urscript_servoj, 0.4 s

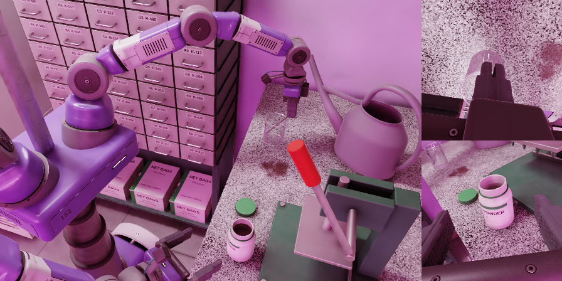R joints 31 54 18 107 74 44 20, 506 -53 146, 35 90 -26, 93 -37 0, 94. L joints 33 51 -5 52 -11 61 -23, 516 536 134, 9 1 -100, 17 -98 0, 3. Torso joints 354. Camera 732 -420 873, -35 65 -68, 88 48 0
servoj([0.5437, 0.9341, 0.3184, 1.8724, 1.2852, 0.7657, 0.3508]) # right
rq_move(0) # right
servoj([0.5758, 0.8884, -0.0920, 0.9057, -0.1895, 1.0671, -0.3961]) # left
rq_move(248) # left
set_torso([0.354])

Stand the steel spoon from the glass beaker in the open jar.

servoj([0.5432, 0.9350, 0.3179, 1.8707, 1.2846, 0.7658, 0.3520]) # right
servoj([0.5411, 0.7189, -0.0814, 0.9614, -0.1782, 1.1230, -0.3961]) # left
rq_move(255) # left
